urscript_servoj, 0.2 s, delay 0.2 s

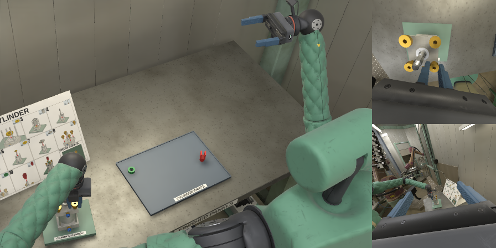R joints 42 18 1 111 -79 86 -24, 731 -159 681, 7 99 -7, 100 -8 -6, 110. L joints 36 71 -57 113 67 -79 -155, 614 460 155, 0 0 -100, -26 -97 0, 21. Torso joints 832. Base. Camera -383 644 1656, 60 -33 -73, -37 -92 12
servoj([0.7377, 0.3103, 0.0113, 1.9389, -1.3738, 1.4994, -0.4196]) # right
rq_move(0) # right
servoj([0.6268, 1.2372, -0.9909, 1.9807, 1.1764, -1.3778, -2.7121]) # left
rq_move(206) # left
set_torso([0.832])
set_base([0.000, 0.000, 0.0000])

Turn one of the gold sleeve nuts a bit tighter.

servoj([0.6282, 1.2380, -0.9918, 1.9799, 1.1786, -1.3775, -2.7228]) # left
rq_move(171) # left
set_base([0.000, 0.000, -0.0002])
